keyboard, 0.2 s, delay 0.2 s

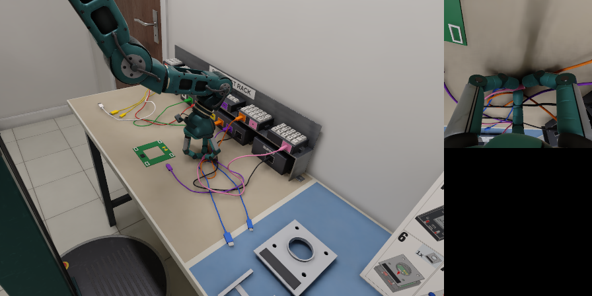R -8 555 677, 16 98 -9, 92 -11 38, 12, tips 0 -7 136, 15 9 136, -16 9 136. Base. Camera 554, 6 60 80, 100 -9 0

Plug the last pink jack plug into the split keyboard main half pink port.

> a5 r8 s4 x12 thumb 0 -1 1 index 1 0 1 middle -2 1 1
